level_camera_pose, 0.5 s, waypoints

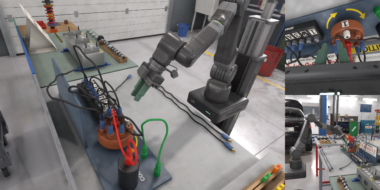R 2 418 602, -50 84 -19, 38 1 -93, 23. Base. Camera 590, 4 57 82, 100 -6 0
R500605400450584481538501407023 B500500500

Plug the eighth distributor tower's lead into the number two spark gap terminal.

R501611435501600501566501425023
